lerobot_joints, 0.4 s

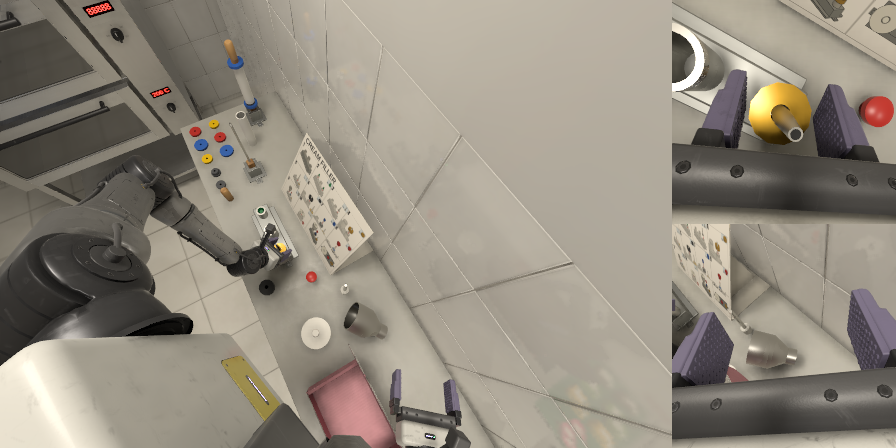R joints -46 -6 6 140 59 -49 115, 250 -155 394, 77 54 -35, 57 -82 0, 94. L joints 16 55 -98 93 -41 -50 -51, 247 361 107, 65 4 -76, 6 -100 1, 55. Torso joints 677. Base. Head 45 69. Camera 199 40 1010, 26 26 -93, 71 -71 0
{"right_j1.pos": -45.9, "right_j2.pos": -6.1, "right_j3.pos": 6.3, "right_j4.pos": 140.1, "right_j5.pos": 59.0, "right_j6.pos": -49.1, "right_j7.pos": 114.6, "right_grip.pos": 100, "left_j1.pos": 16.4, "left_j2.pos": 55.4, "left_j3.pos": -98.3, "left_j4.pos": 92.8, "left_j5.pos": -41.2, "left_j6.pos": -50.3, "left_j7.pos": -51.2, "left_grip.pos": 59, "t1.pos": 677.2, "forward.pos": 0.0, "left.pos": 0.0, "turn_left.pos": 0.0, "pan.pos": 44.9, "tilt.pos": 68.7}

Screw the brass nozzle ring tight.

{"right_j1.pos": -45.8, "right_j2.pos": -6.1, "right_j3.pos": 6.3, "right_j4.pos": 140.1, "right_j5.pos": 59.0, "right_j6.pos": -49.1, "right_j7.pos": 114.6, "right_grip.pos": 100, "left_j1.pos": 10.4, "left_j2.pos": 46.2, "left_j3.pos": -81.6, "left_j4.pos": 93.3, "left_j5.pos": -9.8, "left_j6.pos": -79.6, "left_j7.pos": -37.7, "left_grip.pos": 59, "t1.pos": 677.1, "forward.pos": -0.1, "left.pos": 0.0, "turn_left.pos": 0.0, "pan.pos": 44.8, "tilt.pos": 68.7}
